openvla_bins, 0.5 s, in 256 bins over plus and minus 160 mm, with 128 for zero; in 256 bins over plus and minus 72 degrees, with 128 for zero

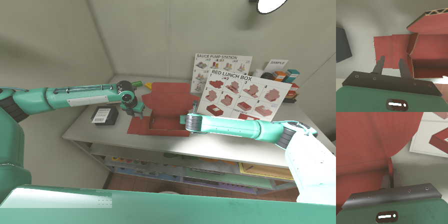R 127 37 713, 5 -5 100, 100 2 -5, 9. L -181 25 664, 3 56 83, 97 18 -15, 42. Base. Head 3 47. Camera 599, 0 -68 -74

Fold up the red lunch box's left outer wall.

128 128 128 128 128 128 15 87 160 169 115 121 109 97 128 128 128 128 128
